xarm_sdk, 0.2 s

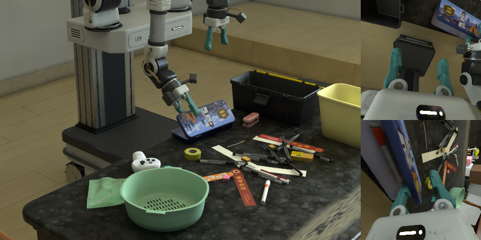R 471 -195 510, 73 6 -68, 68 -4 73, 32. L 402 5 682, 0 0 -100, 0 -100 0, 72. Camera 1585 -1495 1225, -61 69 -39, 75 67 0
right.set_servo_cartesian([471.0, -194.9, 509.9, 132.9, -4.2, 91.0])
right.set_gripper_position(378)
left.set_servo_cartesian([402.3, 5.2, 682.1, -179.9, 0.2, 0.0])
left.set_gripper_position(850)

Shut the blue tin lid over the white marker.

right.set_servo_cartesian([454.3, -193.5, 494.5, 144.0, -5.1, 90.6])
left.set_servo_cartesian([402.2, 5.3, 682.4, -179.9, 0.1, 0.0])
